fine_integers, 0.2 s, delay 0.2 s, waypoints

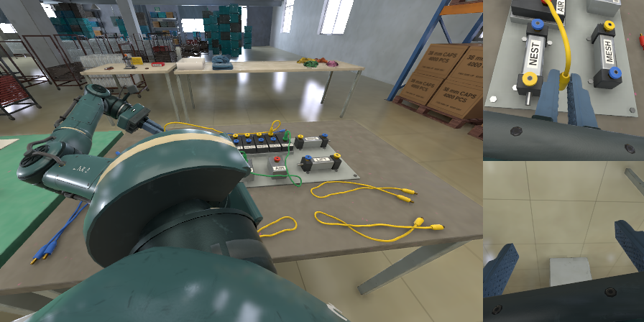R 335 -471 266, 34 0 -94, 0 100 0, 110. L -7 667 131, 74 -31 -60, -38 -93 1, 11. Base. Head 68 39. Camera 62 79 420, 29 72 -63, 93 -38 0
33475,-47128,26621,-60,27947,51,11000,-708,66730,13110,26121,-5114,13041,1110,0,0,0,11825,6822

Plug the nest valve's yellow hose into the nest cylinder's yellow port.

33474,-47093,26684,-61,27946,47,11000,1583,68824,12223,26099,-5111,13057,4,0,0,0,11798,6822
